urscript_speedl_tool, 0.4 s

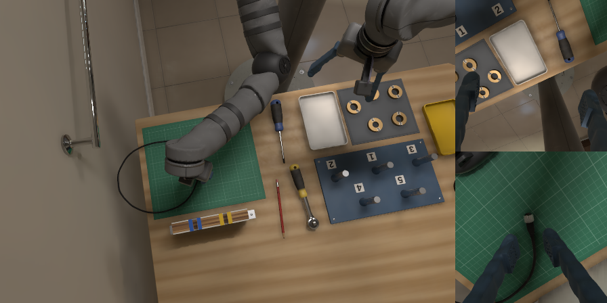R -94 899 141, 0 100 0, 95 0 -32, 30. L 254 655 316, 0 100 0, -90 0 44, 124. Camera 953, 0 97 23, 100 0 0

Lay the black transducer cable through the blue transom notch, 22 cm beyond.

speedl(in_tool([0.001, 0.001, 0.019, 0.00, 0.00, 0.02]), a=5) # right
rq_move(193) # right
speedl(in_tool([0.000, 0.000, 0.000, 0.00, 0.00, 0.00]), a=5) # left
rq_move(0) # left
